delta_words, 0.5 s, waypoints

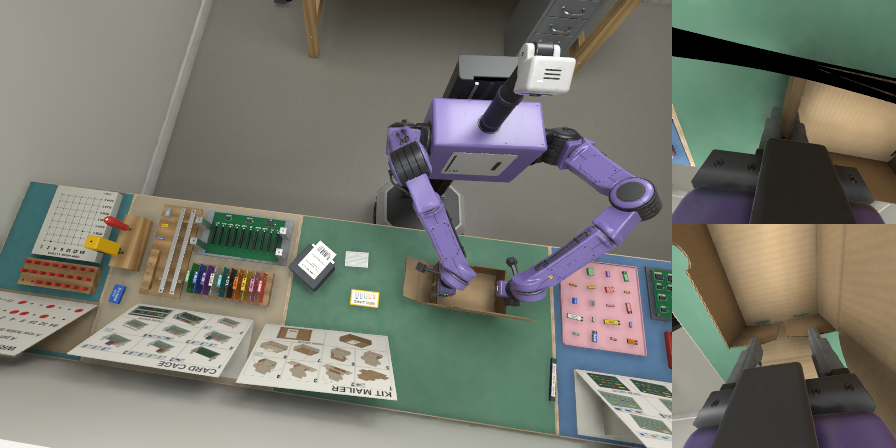R 320 1159 144, 1 100 0, -16 0 -99, 67. L 542 1206 110, 5 100 -2, -99 5 15, 14. Base. Camera 1243, -2 96 29, 100 2 0

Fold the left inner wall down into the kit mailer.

R down 8 near 1 tipaway 0 open 1 L right 2 down 9 near 2 tipaway 1 tipright 1 close 7 B500500500
